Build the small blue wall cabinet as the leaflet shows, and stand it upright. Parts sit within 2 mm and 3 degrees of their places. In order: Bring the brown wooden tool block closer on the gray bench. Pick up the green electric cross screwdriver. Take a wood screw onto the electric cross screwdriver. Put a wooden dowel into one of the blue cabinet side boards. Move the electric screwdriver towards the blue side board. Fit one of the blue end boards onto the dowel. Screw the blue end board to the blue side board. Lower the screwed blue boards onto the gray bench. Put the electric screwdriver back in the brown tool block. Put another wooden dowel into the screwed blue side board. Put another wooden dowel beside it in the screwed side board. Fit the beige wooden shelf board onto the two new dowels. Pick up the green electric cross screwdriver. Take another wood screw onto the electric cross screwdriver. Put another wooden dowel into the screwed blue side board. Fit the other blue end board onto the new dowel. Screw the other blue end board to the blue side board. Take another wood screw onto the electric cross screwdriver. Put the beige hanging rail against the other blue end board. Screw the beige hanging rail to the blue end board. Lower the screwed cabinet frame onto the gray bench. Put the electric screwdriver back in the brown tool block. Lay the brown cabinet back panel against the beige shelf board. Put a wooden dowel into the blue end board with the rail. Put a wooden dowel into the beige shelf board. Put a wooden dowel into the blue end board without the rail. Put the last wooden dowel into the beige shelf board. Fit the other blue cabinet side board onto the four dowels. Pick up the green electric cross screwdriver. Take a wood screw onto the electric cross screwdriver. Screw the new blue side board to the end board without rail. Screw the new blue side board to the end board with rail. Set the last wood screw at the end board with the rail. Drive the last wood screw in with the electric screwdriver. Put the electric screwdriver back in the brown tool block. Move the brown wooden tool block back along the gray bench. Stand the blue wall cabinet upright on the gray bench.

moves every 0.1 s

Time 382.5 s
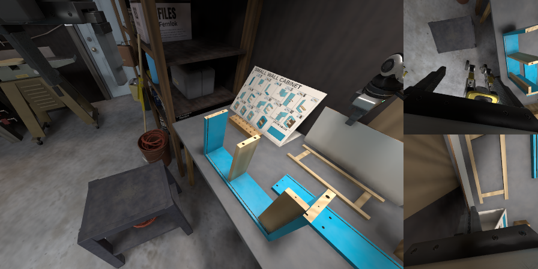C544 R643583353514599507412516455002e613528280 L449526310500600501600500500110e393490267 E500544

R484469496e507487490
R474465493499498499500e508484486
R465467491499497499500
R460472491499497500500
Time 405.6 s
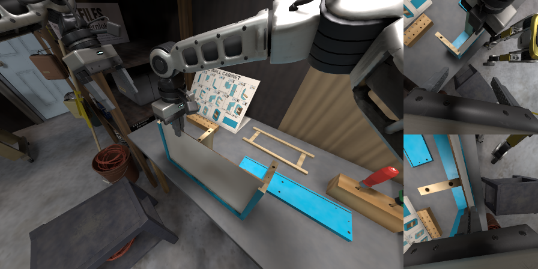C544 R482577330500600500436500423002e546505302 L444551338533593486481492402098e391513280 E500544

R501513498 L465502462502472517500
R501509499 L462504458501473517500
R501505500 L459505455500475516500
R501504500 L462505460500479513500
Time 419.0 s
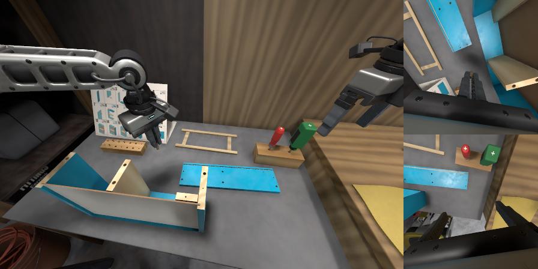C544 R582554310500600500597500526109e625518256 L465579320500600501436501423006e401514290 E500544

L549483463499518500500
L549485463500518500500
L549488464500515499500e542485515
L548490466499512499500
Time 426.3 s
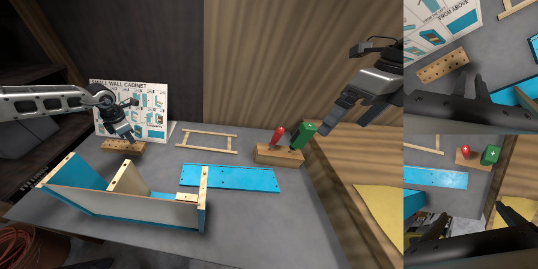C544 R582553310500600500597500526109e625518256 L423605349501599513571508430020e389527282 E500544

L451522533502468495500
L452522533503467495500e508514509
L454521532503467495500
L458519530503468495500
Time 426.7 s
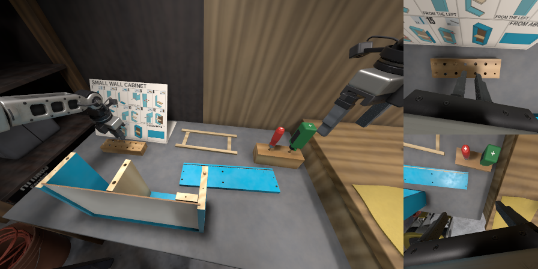C544 R582554310500600500597500526109e625518256 L402614362501599516596503472020e392533286 E500544

L467515524502474496500
L478510517502481497500
L490504510501490499500
L498501504
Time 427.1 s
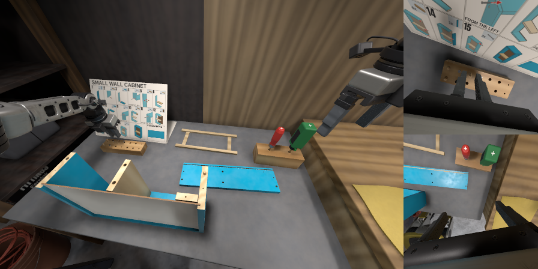C544 R582554310500600500597500526109e625518256 L394618368501598518600500496020e398540290 E500544

hold
hold
hold
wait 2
L500507500
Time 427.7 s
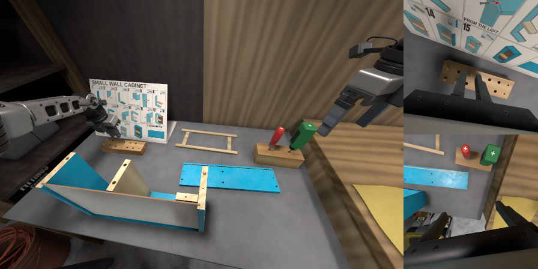C544 R582554310500600500597500526109e625518256 L394618368500598518600500495020e399540291 E500544

L500514499
L501518498
L500516499
L500511499
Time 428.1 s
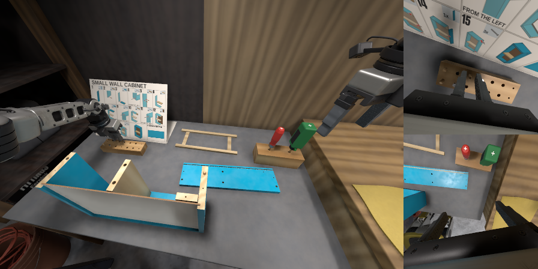C544 R582554310500600500597500526109e625518256 L394624368500598518600500495020e400544291 E500544

hold
hold
L500500500500500500480
hold
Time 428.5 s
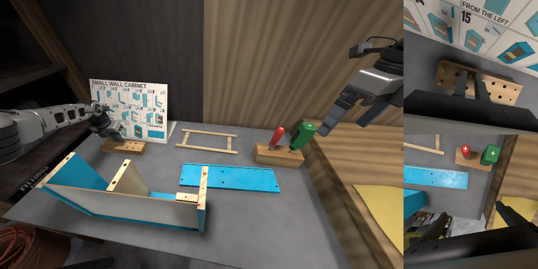C544 R582554310500600500597500526109e625518256 L394626368500598518600500495007e401544291 E500544

L500500500
hold
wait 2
L500492500
L500484499
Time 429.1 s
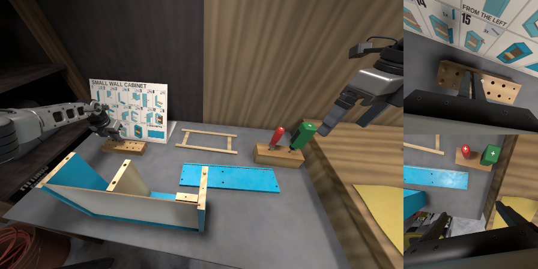C544 R582554310500600500597500526109e625518256 L394623368500598518600500495006e400543291 E500544

L502473497500502500500
L505466494500506500500
L514459484500516499500
L523456473500526500500
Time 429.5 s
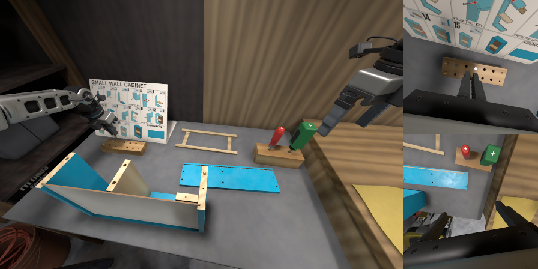C544 R582554310500600500597500526109e625518256 L398608363503598518598500479006e392534286 E500544

L529455465500532500500
L533457461499534500500
L535460458499534500500e482481473
L536462456499534500500
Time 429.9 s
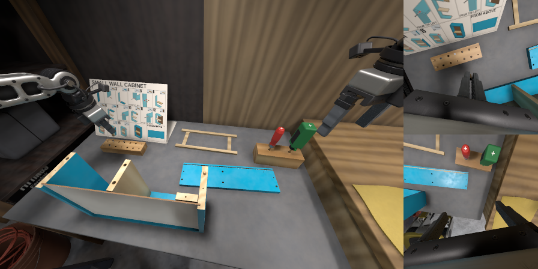C544 R582554310500600500597500526109e625518256 L410592349510598516580502440006e382525273 E500544

L537465455499534500500
L538467454499535500500
L539470453499536500500
L539474452499536500500
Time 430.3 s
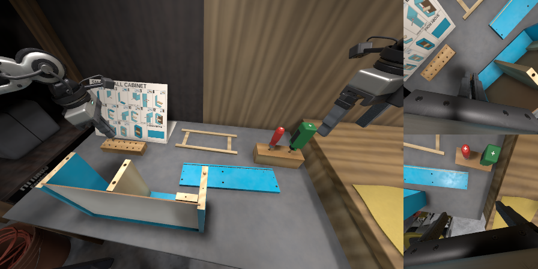C544 R582554310500600500597500526109e625518256 L428576327516598508535502406006e378522264 E500544

L538478453499536500500
L536482455499536500500
L534488457499536500500e503492503
L532493460499535500500
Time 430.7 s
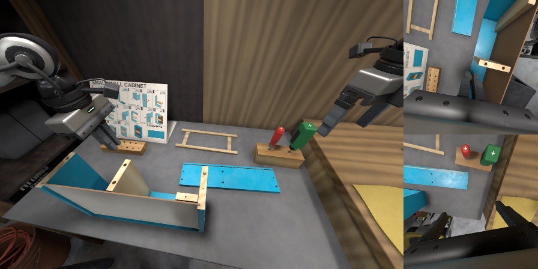C544 R582554310500600500597500526109e625518256 L442570310517599500489502401006e377519263 E500544

L525497468498529500500
L517500478498522500500
L509501489499512499500
L503501497
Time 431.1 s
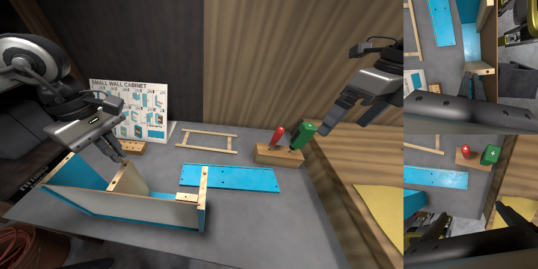C544 R582554310500600500597500526109e625518256 L449569300516599493458500409006e379518266 E500544

hold
hold
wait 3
L500502500
L501504501
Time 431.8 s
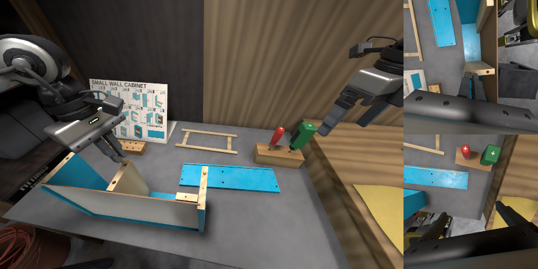C544 R582554310500600500597500526109e625518256 L449570300516598493458501409006e379518266 E500544

L501507501
L500508501
L500507500
L500505500
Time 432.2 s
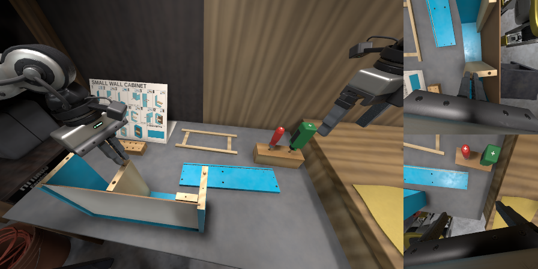C544 R582554310500600500597500526109e625518256 L450573300516598493458501409006e379519266 E500544

L500504500
L500504501
hold
hold
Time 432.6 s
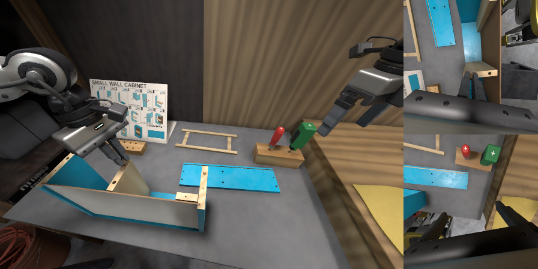C544 R582554310500600500597500526109e625518256 L449573300516598493458500409006e379520266 E500544

hold
hold
hold
hold
hold
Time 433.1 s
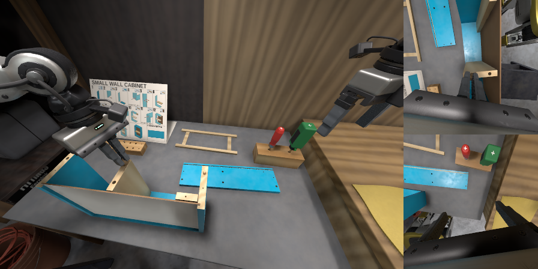C544 R582554310500600500597500526109e625518256 L449573300516598493458500409006e379520266 E500544

L499502501500500500514
L499501501
hold
hold
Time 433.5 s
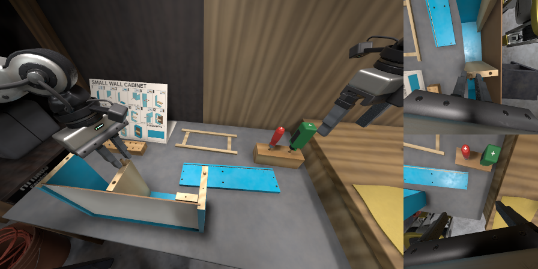C544 R582554310500600500597500526109e625518256 L449574300516598493458500409020e379520266 E500544

L500500499501500501500
L499498500502500503500
L499496501503500506500
L499494502504500509500
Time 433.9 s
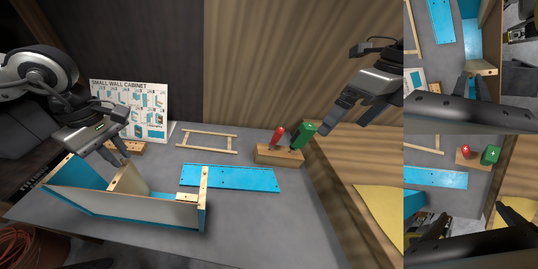C544 R582554310500600500597500526109e625518256 L449573301512599495458501409020e380519267 E500544

L499492502505500510500
L501492504504500508500
L502493507
L503496508500500502500e507491507
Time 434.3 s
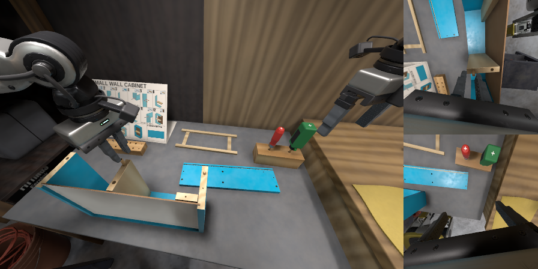C544 R582554310500600500596500526109e625518256 L449569303501600501458501409020e383515271 E500544

L503499507e504494505
hold
hold
L500503500
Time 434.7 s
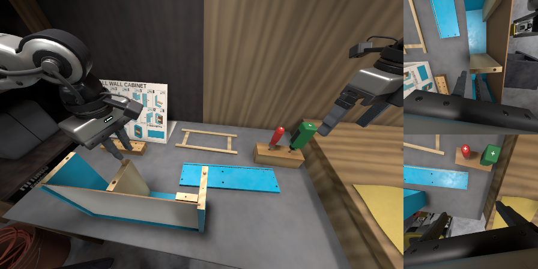C544 R582554310500600500596500526109e625518256 L450569304500600501457500410020e385513273 E500544

L500506500
L500509500
L500511500
L500513500
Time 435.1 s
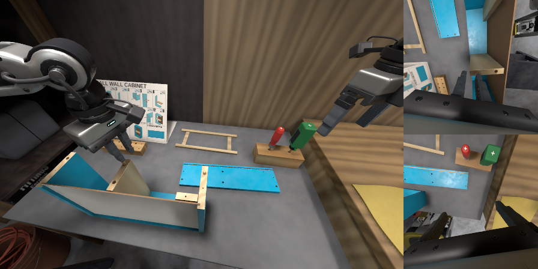C544 R582554310500600500597500526109e625518256 L450572304500600501457501410020e384514274 E500544

L500517500
L500520500
L500522500
L499523500
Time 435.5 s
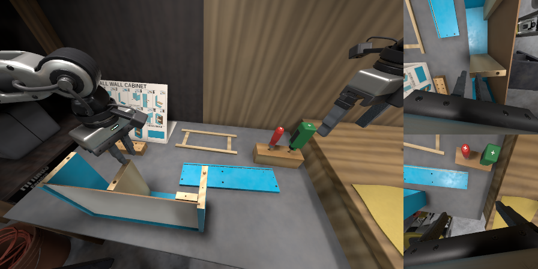C544 R582554310500600500597500526109e625519256 L450575305499600501457500410020e384516275 E500544

L499523500
hold
hold
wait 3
L499512500
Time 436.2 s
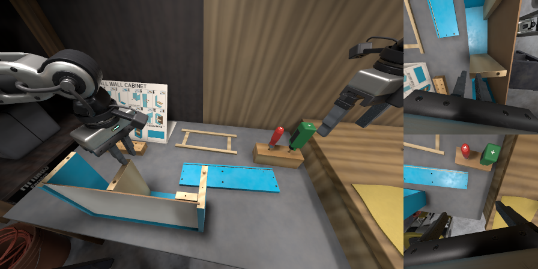C544 R582554310500600500597500526109e625519257 L450575305499600500457500410020e385516275 E500544

L499502500
L497490502501497498500
L493480506501492498500
L484486513501483498500e493496488
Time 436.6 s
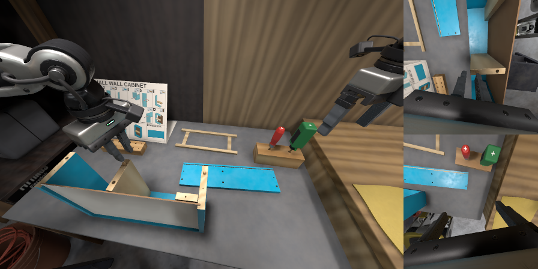C544 R582553310500600500597500526109e625518256 L449571305501600500462500407020e384515272 E500544

L474501522500475498500e491502487
L467514528499470497500
L463520531500468497500
L461523532501467497500
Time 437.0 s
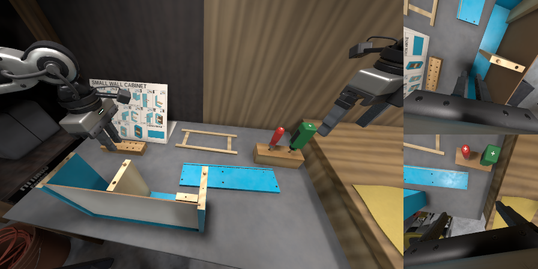C544 R582554310500600500597500526109e625518256 L435575316504600500503500400020e380519267 E500544

L460524533501467497500
L459526535501468498500
L458528535501468498500
L458530535502469498500
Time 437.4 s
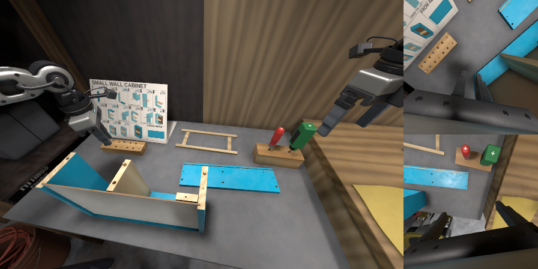C544 R582554310500600500597500526109e625518256 L418586330507600504550500413020e378524266 E500544

L458530535502469498500e504506508
L459531535502469498500
L460530536503469498500
L460532535503468499500
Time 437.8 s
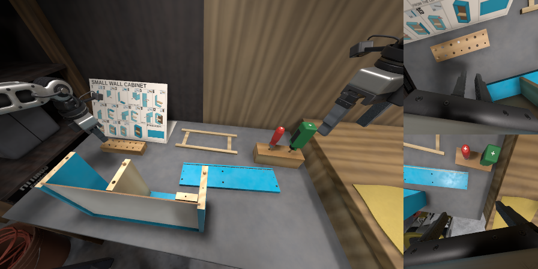C544 R582553310500600500597500526109e625518256 L400599345507599510583499444020e381527271 E500544

L461533534503468499500
L462533532504468500500
L465531530504468500500
L474524524503474500500
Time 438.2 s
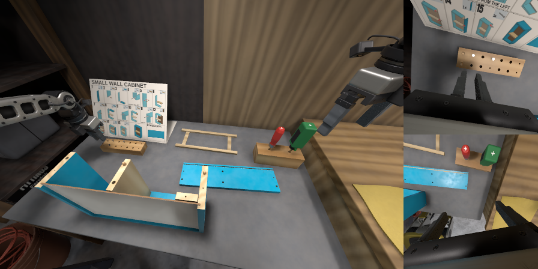C544 R582553310500600500597500526109e625518256 L383613358502599516599500489020e388535281 E500544

L483517517502482500500
L492509510502491500500
hold
hold
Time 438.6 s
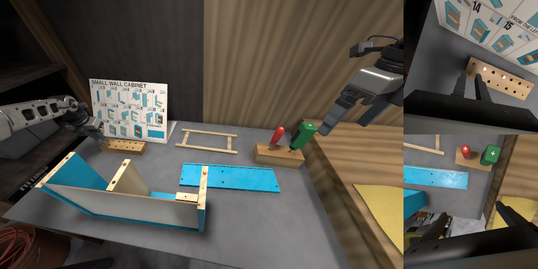C544 R582553310500600500597500526109e625518256 L378618362499598518600500506020e393540286 E500544

hold
hold
hold
hold
L500507500
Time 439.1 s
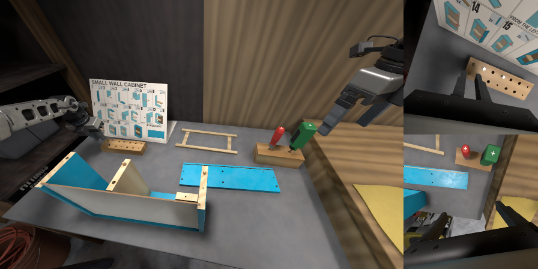C544 R582553310500600500597500526109e625518256 L378618363499598518600500506020e393540286 E500544

L500515499
L500519499
L500517499
L500510500
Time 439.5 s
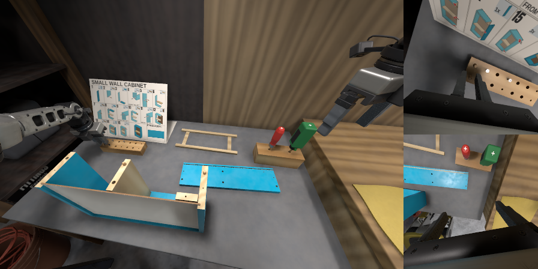C544 R582553310500600500597500526109e625518256 L379625362499598518600500506020e395544287 E500544

L500503500
hold
hold
hold
L500500500500500500480
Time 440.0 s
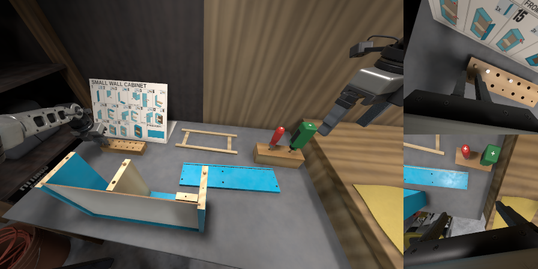C544 R582553310500600500597500526109e625518256 L378625362499598518600500506020e396545287 E500544

hold
hold
hold
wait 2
L500493500
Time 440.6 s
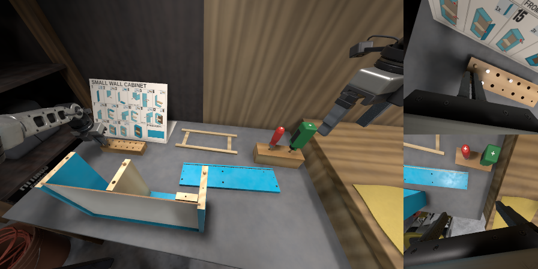C544 R582553310500600500597500526109e625518256 L379625362499598518600500506006e396545287 E500544

L500485500
L500474499500499500500
L502466496500497500500
L505456489500492500500
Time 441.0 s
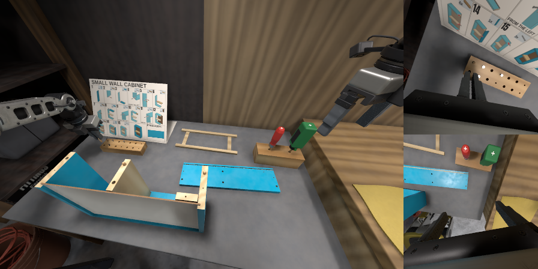C544 R582553310500600500597500526109e625518256 L379615362499598518600500508006e391538284 E500544

Re500500500 L509450482499488499500e477465475
L512447475499485499500e478466470
L514447471499482499500
L515448467499480500500
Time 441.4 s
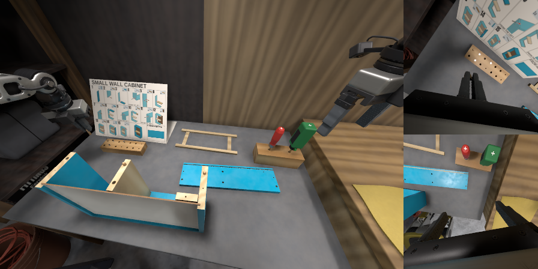C544 R582554310500600500597500526109e625518256 L384590350494598518595500532006e381524271 E500544

L516450464499480500500
L518454461499479499500
L520458458499477499500
L523464453499474499500
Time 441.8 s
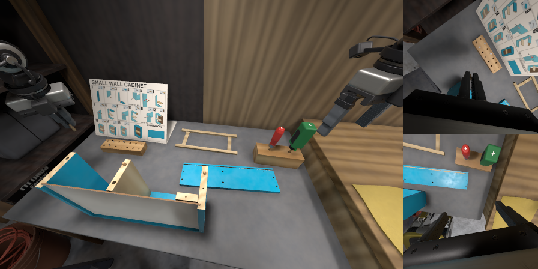C544 R582554310500600500597500526109e625518256 L392571333489598515579499561006e375520258 E500544

L524472449499472499500
L525486447499470500500
L524499449499469500500
L520508459498474499500
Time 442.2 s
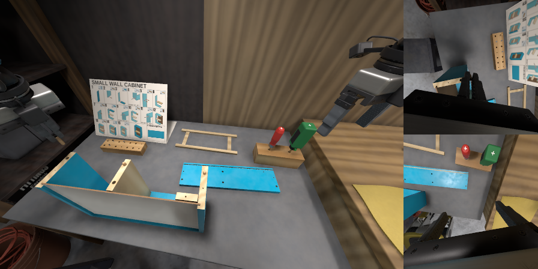C544 R582554310500600500597500526109e625518256 L401566314484598511551499586006e372523248 E500544

L514512471498481499500
L507510485499490499500
L502504495
hold
